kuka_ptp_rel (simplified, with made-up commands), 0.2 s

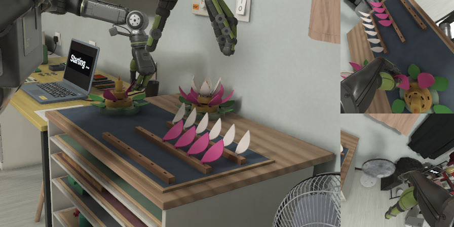R joints 79 79 -43 114 -98 93 -149, 422 -379 386, 0 -1 -100, 100 0 0, 96, tips 15 -12 123, 21 106 124, 4 106 125, -13 107 122, -28 104 102. L joints 33 87 -45 105 93 -71 -38, 342 445 116, -27 33 -91, -53 74 42, 0, tips 15 -42 124, 23 -54 125, 6 -53 125, -10 -43 56, -22 -41 51. Torso joints 455. Base. Camera 334 -1086 493, 9 95 -29, 100 -8 4

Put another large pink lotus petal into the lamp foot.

L: PTP_REL {A1 -0.48, A2 -0.01, A3 -0.11, A4 -1.37, A5 2.56, A6 0.57, A7 -3.67}
